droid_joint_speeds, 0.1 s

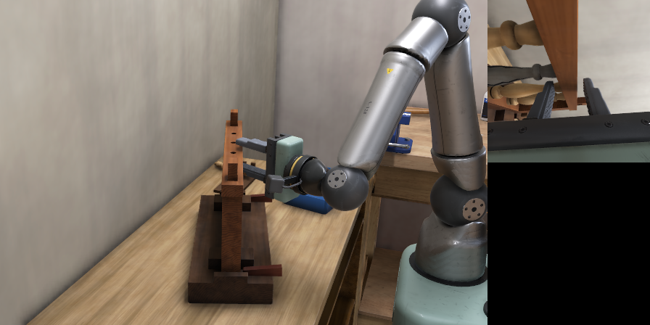R joints -29 12 29 130 -101 89 51, 447 214 212, 92 -39 0, 0 0 100, 40. Torso joints 247. Base. Camera 134 1178 568, 29 -89 -34, -95 -31 2

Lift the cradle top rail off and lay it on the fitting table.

[0.04, 0.01, -0.04, -0.02, -0.06, -0.05, -0.01, 0.64, 0.000, 0.000, 0.000, 0.00]
